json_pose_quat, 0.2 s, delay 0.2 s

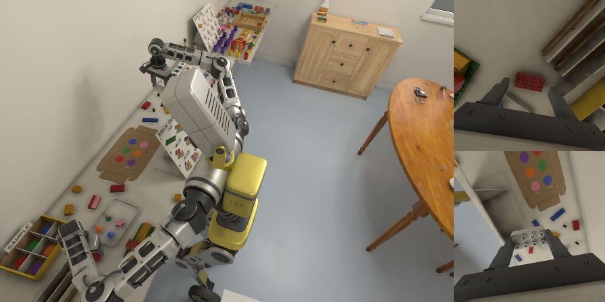R 490 -369 1123, 0 0 -100, 99 -13 0, 62. L 412 364 826, 0 0 -100, 87 49 0, 80. Base. Camera -122 568 1892, 16 -65 -74, -93 -34 10
{"right": {"position": [0.490, -0.369, 1.123], "rotation": [0.001, 0.750, 0.661, 0.001], "gripper": 0.062}, "left": {"position": [0.412, 0.364, 0.826], "rotation": [0.000, 0.504, 0.863, 0.000], "gripper": 0.080}, "base": [0.000, 0.000, 0.000]}

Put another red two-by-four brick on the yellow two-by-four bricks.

{"right": {"gripper": 0.052}, "left": {"position": [0.414, 0.363, 0.808], "rotation": [0.000, 0.505, 0.863, 0.000]}}
